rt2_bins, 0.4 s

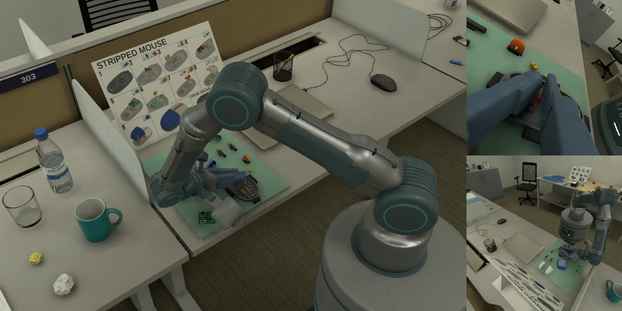R 465 117 34, -1 -92 -38, -97 -9 23, 5. Base. Camera -283 645 981, 60 -41 -69, -58 -81 -3

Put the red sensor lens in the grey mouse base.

0 128 128 128 128 128 128 197 128 128 128
